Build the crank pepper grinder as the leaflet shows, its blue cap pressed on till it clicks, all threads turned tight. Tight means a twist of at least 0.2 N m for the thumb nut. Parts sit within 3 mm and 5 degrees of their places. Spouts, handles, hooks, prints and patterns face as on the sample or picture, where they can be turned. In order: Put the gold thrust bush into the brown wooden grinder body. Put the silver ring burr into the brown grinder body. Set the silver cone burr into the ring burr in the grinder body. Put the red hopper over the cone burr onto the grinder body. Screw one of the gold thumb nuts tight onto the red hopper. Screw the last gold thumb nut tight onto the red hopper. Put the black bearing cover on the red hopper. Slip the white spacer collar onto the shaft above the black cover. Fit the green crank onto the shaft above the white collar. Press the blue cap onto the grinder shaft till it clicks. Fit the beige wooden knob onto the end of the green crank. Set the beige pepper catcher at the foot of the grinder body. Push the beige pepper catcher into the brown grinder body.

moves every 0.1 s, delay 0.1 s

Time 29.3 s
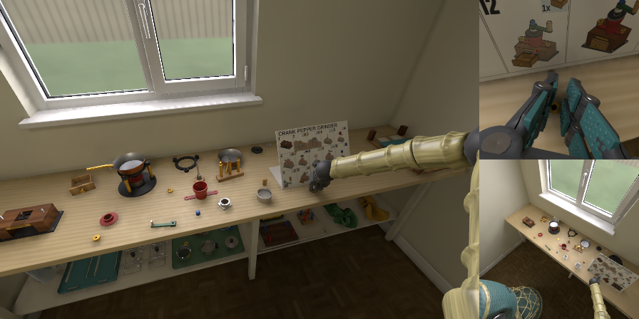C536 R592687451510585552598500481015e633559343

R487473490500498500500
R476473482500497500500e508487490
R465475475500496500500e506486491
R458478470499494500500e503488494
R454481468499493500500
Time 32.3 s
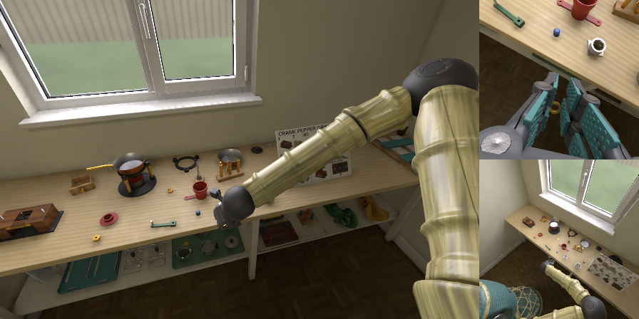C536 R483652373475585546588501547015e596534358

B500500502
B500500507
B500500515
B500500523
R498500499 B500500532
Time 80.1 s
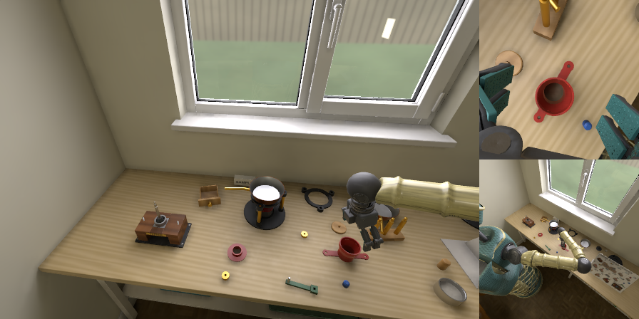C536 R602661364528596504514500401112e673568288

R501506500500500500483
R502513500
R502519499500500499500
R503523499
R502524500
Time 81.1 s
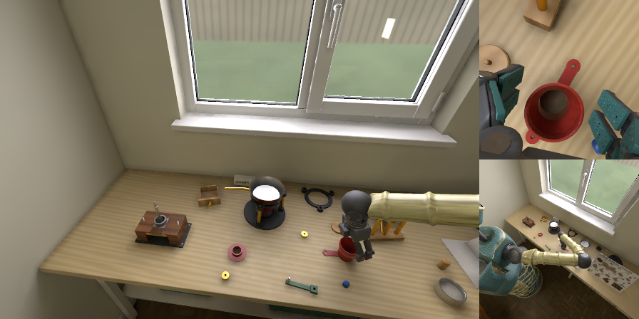C536 R603679364529595504514500401095e670567296

R499505499
hold
hold
R500499500500500500469
hold
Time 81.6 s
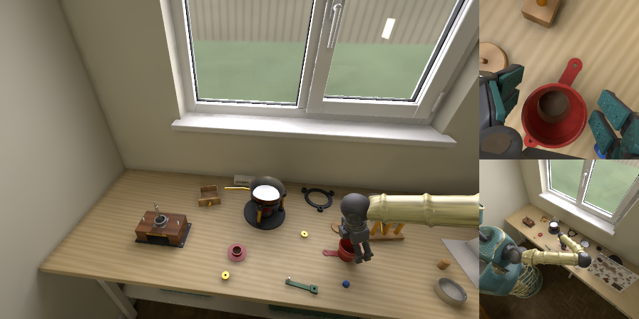C536 R603681364529596504514500401095e669566298

hold
hold
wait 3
R499499500500500500490
hold
hold
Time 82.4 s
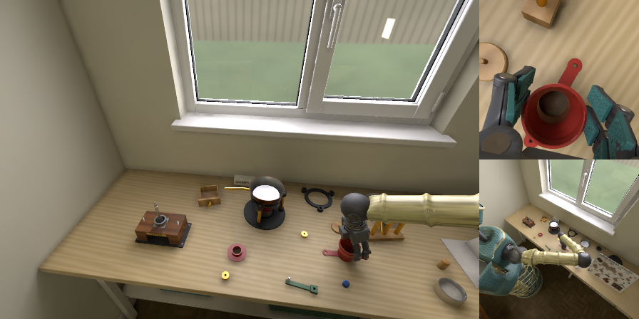C536 R603681364529596504514500401072e669566298

hold
hold
R498489500
R496477500500498500500
R490466504500494500500
R481460509500489500500
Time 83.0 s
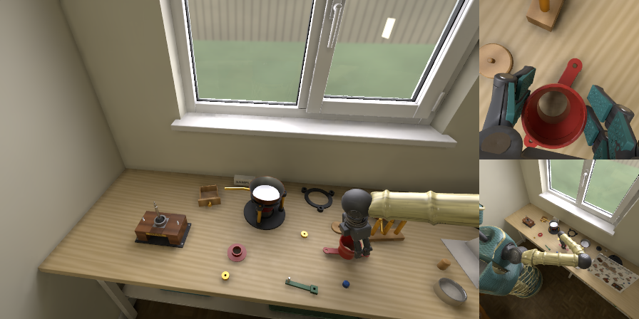C536 R602675364529596505516500401072e670566296

R470457514500484500500
R461458518500481499500
R455461520500479500500
R452465520500477500500e477469531
R451467519500475500500
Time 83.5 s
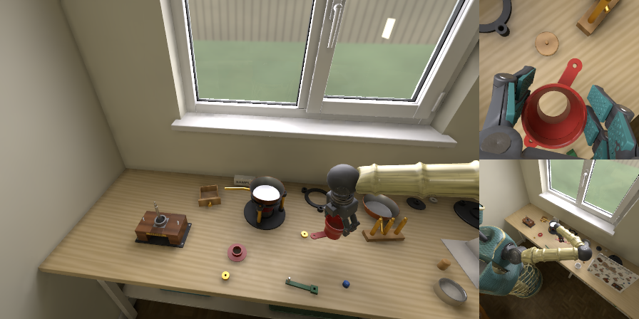C536 R584654373526595514548500412072e664554304

R450469518500473500500
R449472517500473501500
R448475516500473501500
R448477513500472501500
R448479511500472501500
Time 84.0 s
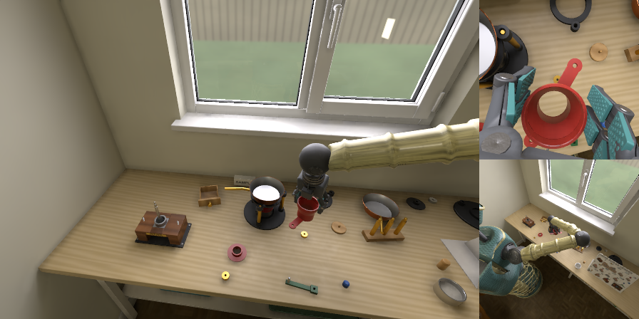C536 R557639383517595525584499446072e649539320

R448482508500473501500e473486521
R448484506500473500500
R448486504500472500500
R448487503500472501500
R448490501499473501500
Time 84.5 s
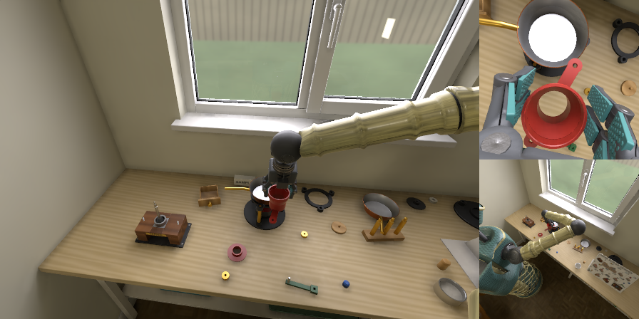C536 R529630386503596529600499494072e633529332

R448492501500473501500
R447493502500472501500e472498520
R447492502500472501500e472500520
R447493501499473501500e470500520
R446492501500473501500e468501520
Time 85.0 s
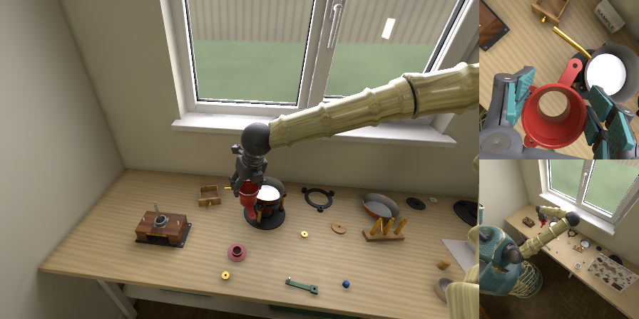C536 R501626387488596526590499544072e617525343

R445493501500472501500
R443492501500472501500
R442493501500473501500
R441493502500473501500
R439494502500473501500
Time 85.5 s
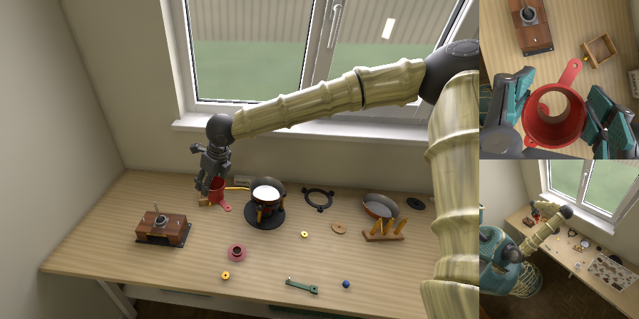C536 R471623388476596516556500583072e597526354

R438495501500474500500
R438496501500476500500
R438497502500477501500
R439500502500479501500
R440504502500481501500
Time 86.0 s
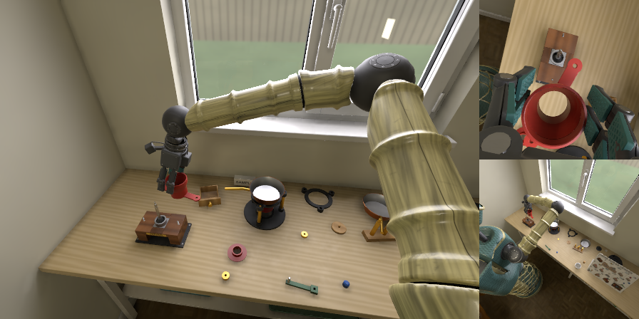C536 R438621389472596503513501599072e571533365

R445514501501483501500
R453526501501486501500
R473542501500492501500
R492554501
R503554502
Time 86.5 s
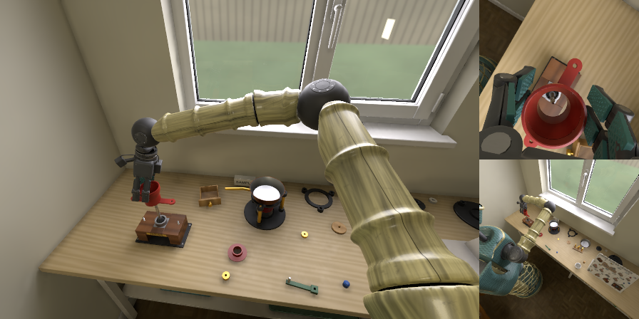C536 R415635389472596496488501599072e546547370

R504547502
R502537500
R500526499
R501513500
hold
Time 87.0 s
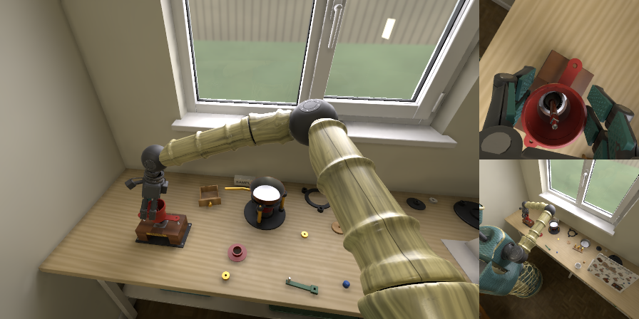C536 R415656389471596496489501599072e544560372

hold
hold
hold
R500501499
R500504499501500500500
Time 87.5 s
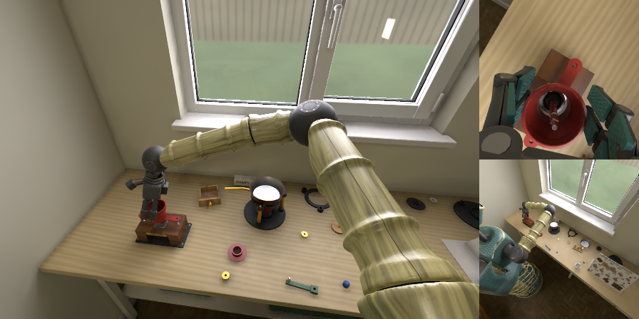C536 R415656389471596496489501599072e543560372

R500505499
R500505499
R501505500
R501505500
R500504500
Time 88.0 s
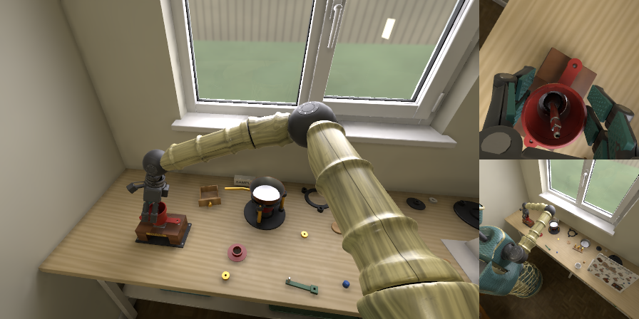C536 R415659389471596497489500599072e543561373

R500504500
R500505500
R500505499
R500505499
R500504500
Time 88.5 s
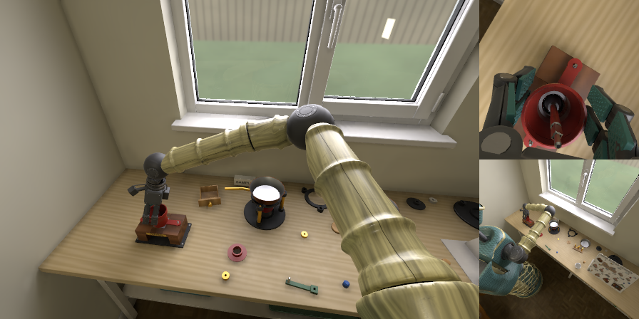C536 R415663389471596497489500599072e542563373

R500504500
R500504500
hold
hold
R500501500
R499500500500500500513
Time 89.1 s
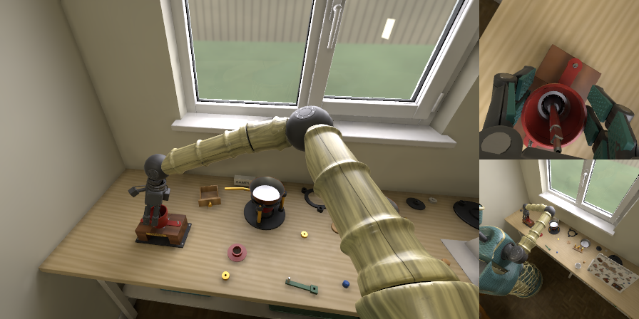C536 R415664389471596497489500599072e542564373

hold
hold
hold
R500498500
R500489500
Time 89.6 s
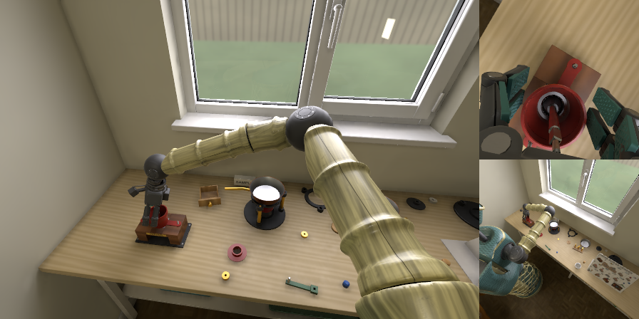C536 R415664389471596497489500599085e542564373

R500479500
R500467499
R501458499
R506451498500501499500
R515452497500502499500
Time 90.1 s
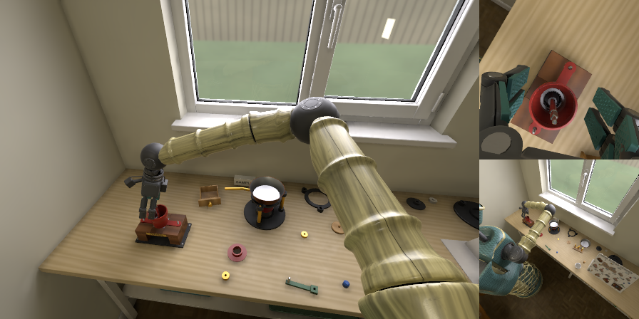C536 R415651389471596497489500599085e544557372

R533468494500503499500
R551487493500504498500
R559501492500505497500
R560506492500506497490
R559510491499506496500
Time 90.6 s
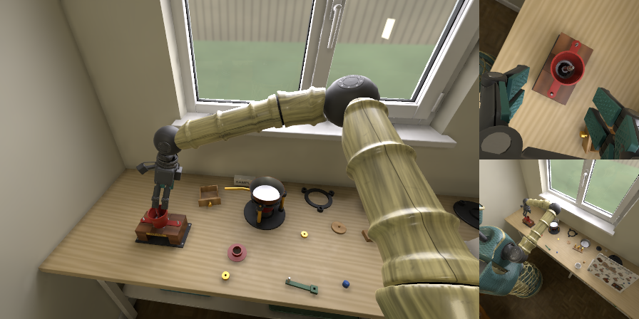C536 R435637386473596500496499600085e563544369

R558511491499507496500
R559512491499507496500
R560513491499508496500
R559514491499508495500e544500486
R558515491499508495500
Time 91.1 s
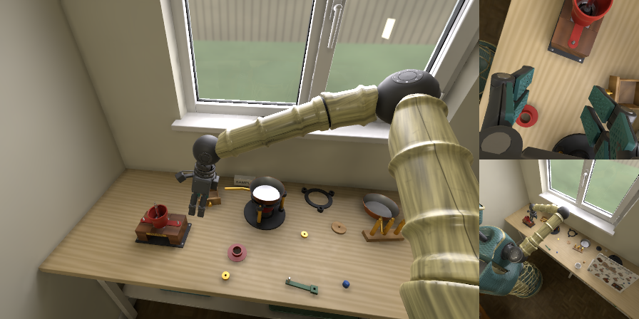C536 R466642381479598502509500600075e588541363

R558516492499508495500
R558516493499509495500
R558516492499509495500
R558517493499509496500
R558518494499509496500e541511478
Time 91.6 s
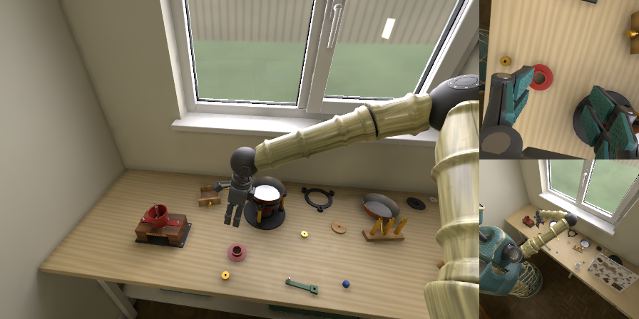C536 R498650377487599504524500597075e611541353

R558518495498510495500e541513477
R558518496498510495500e539511475
R556519499499509496500e537511474
R555521504499509496500e533514476
R554523509498509496500
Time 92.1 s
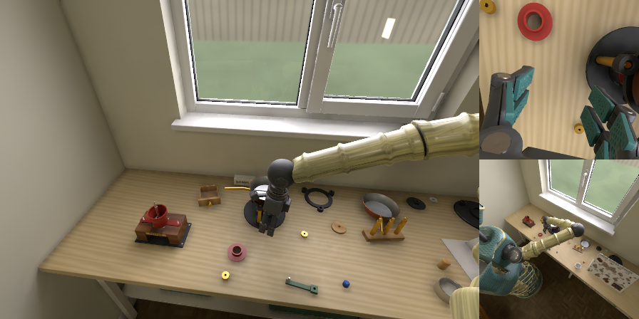C536 R528659374494600503541500591075e634547339

R553525514498509497500
R550524517499508497500
R544521516499507497500
R537518514499506498500
R528514512500504499500
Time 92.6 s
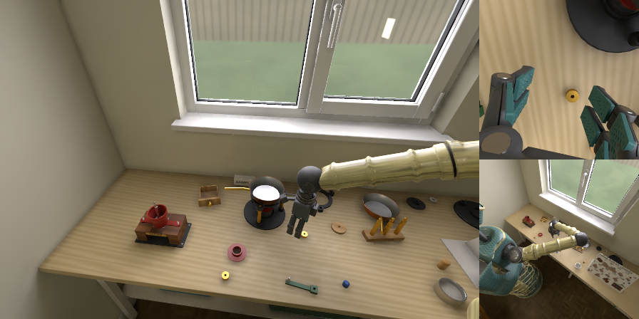C536 R556672381499600500555500584075e647555329

R520510509500503499500
R510505505
hold
hold
hold
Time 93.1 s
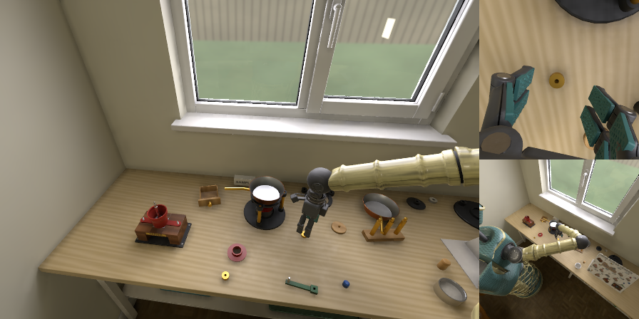C536 R565677385500600500559500581075e650557326

R499508498501500499474
R498517498
R497522498e495510508
R498522498
R499519498
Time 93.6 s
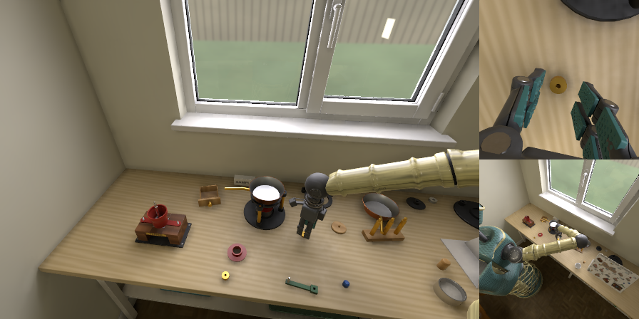C536 R565683385501600501559499581049e648559329

R499513499
R499507499
R500502500
hold
R500499500500500500468
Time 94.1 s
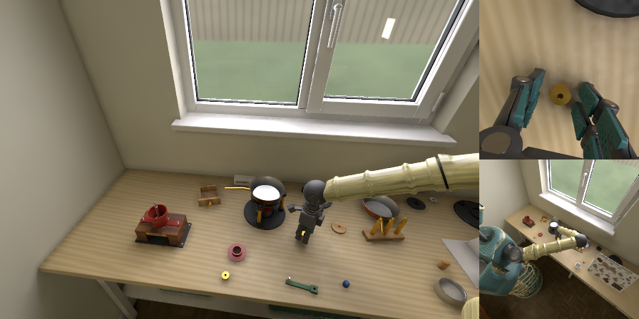C536 R565689384501600501559499581049e646562331

hold
hold
hold
hold
hold
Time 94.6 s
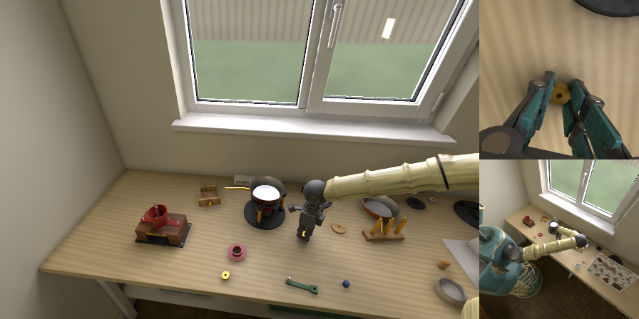C536 R565689384501600501559499581023e646562331

R499489499500499500500
R496478499500497500500
R486469497500493500500
R474465493500488500500
R460466492500482499500
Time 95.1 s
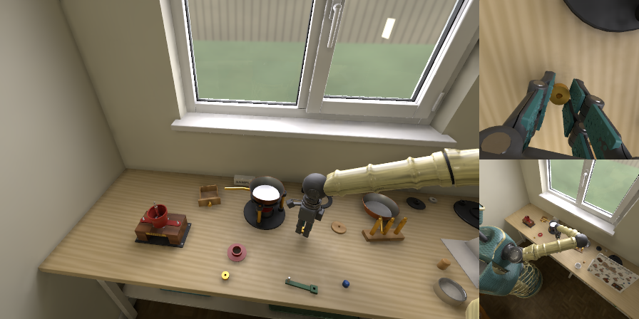C536 R561679383500600501552499585023e647558329

R449470491499477499500e475482522
R445476490499475500500
R444481491499474500500
R445484492500473500500
R446487494500472500500
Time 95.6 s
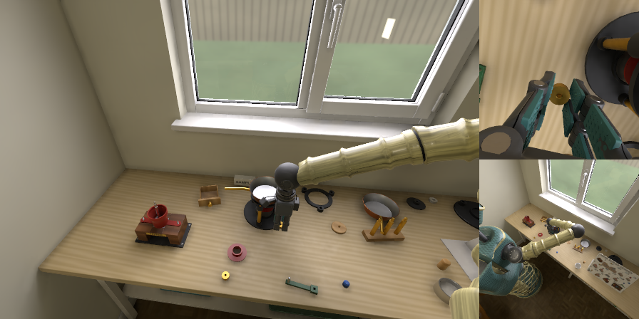C536 R534666379501600501510499599023e633549341

R447489496499472501500
R448491497499473501500e460496524
R449492499500473500500e459498523
R449493502500473500500
R448494503500473500500
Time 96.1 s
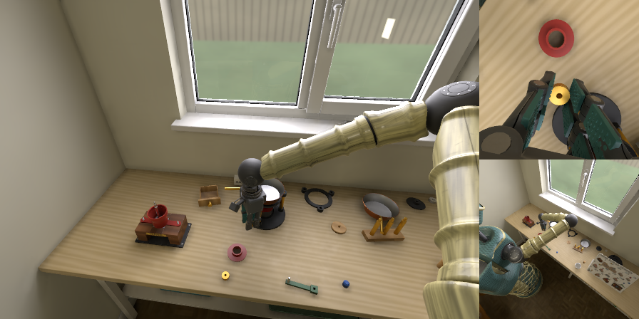C536 R506661378501600501459500591023e610544355

R447495504500472501500
R446496506500472501500
R445497508500473500500
R442499510500473500500
R440500511500474501500
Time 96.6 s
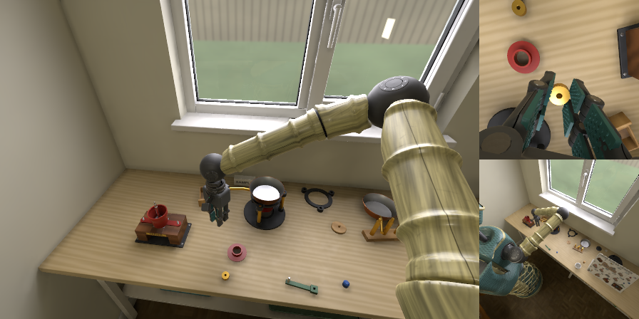C536 R476659381501600500419501559023e583545365

R440501512501475501500
R442502512501477501500
R447505509501481500500
R454506507501485500500
R466506506501490501500
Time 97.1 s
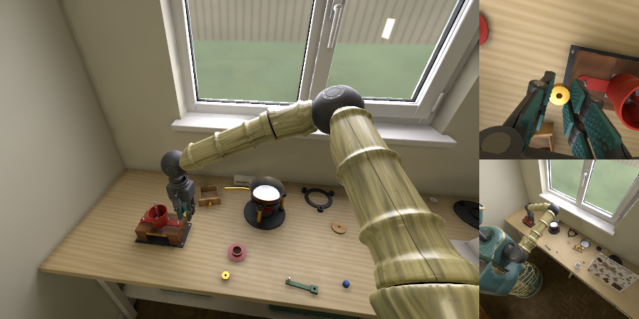C536 R446660387501600500402501521023e555551371

R476505505500494501500
R489503502500497501500
R497501501
hold
hold
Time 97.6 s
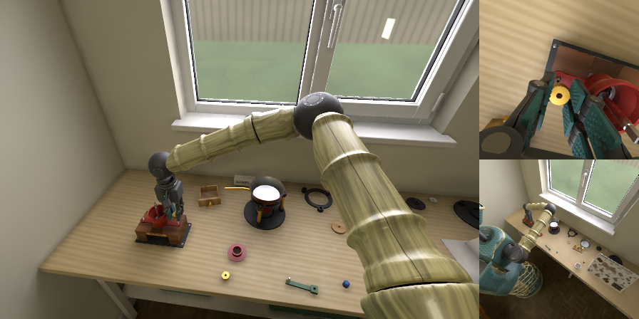C536 R437662389500600501401500513023e545555372

hold
hold
R501500500
hold
hold
R500500500
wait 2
R500501499
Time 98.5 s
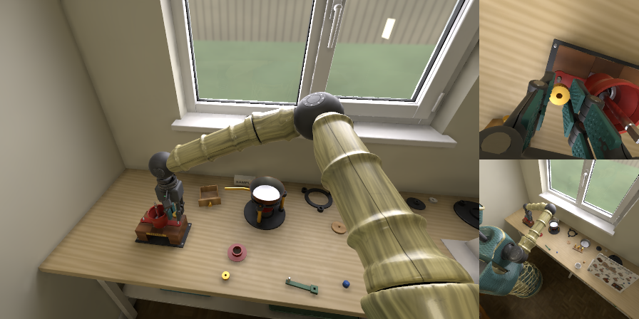C536 R438662389500600501401500513023e545555372

R501503497
R501504496
R501504496
R501504497
R500505498
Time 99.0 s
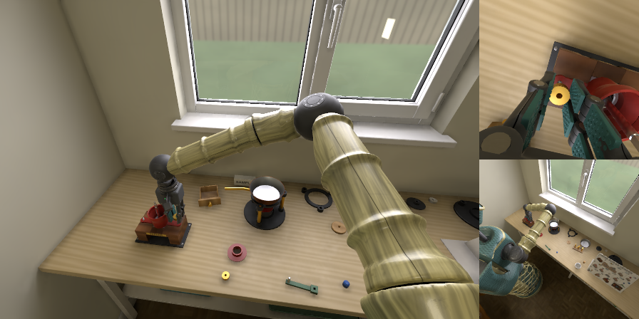C536 R438664387500600501401500513023e546556372

R500505498
R500505499
R500505500
R500505500
R500506499
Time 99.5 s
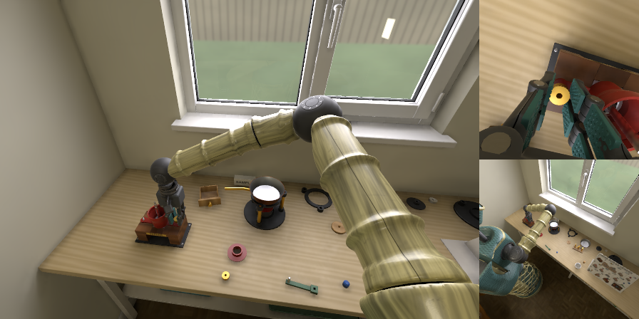C536 R438667387500600501401500513023e545557372

R500506499
R500506500
R500505500
R500506499
R500500500
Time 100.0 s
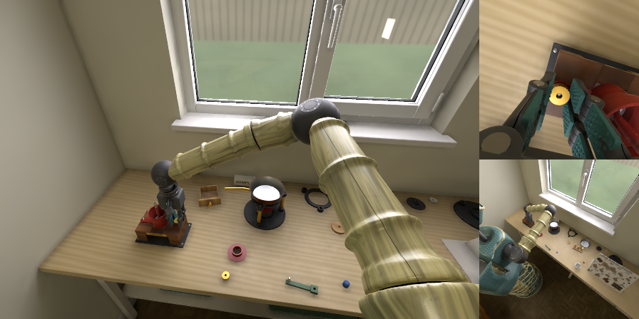C536 R438670387500600501401500513023e545559372

hold
hold
hold
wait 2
R501499499500500502490
R501499499500503503500e506498500
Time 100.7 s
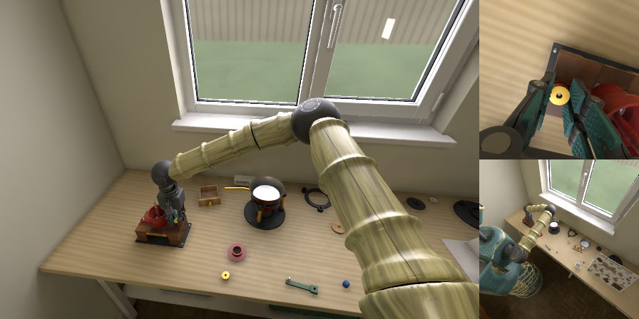C536 R438670387500600501401500513023e545559372

R501500500500521503500e500488498
R501500500499540502500
R500500500499549501500
R500500500499551501500
R500499500498552501500
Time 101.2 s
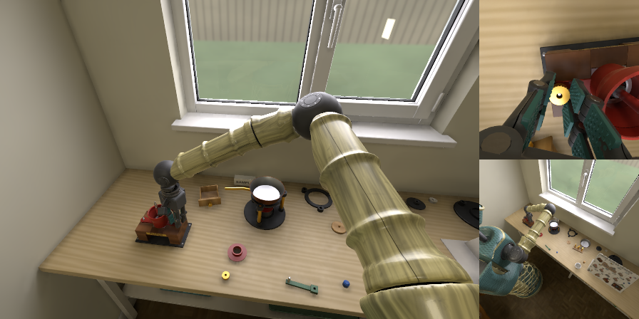C536 R438670387497600501419497558023e544555372

R500499500498553501500
R500499500498553501500
R500499500498553501500
R500499500497553501500e491485496
R501499500497554500500
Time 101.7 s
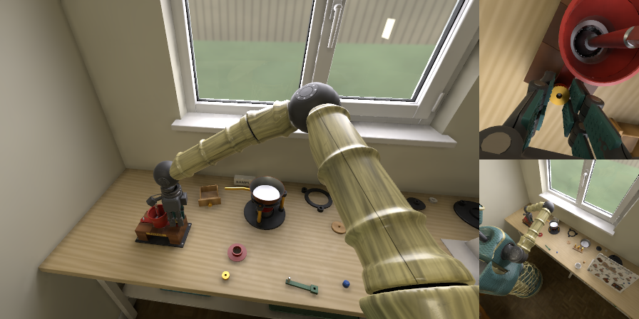C536 R438670387497600501503499600022e541549370

R501499500498554500500
R500499500498553500500
R500499500498553501500
R501499500498554501500
R501499500498554501500
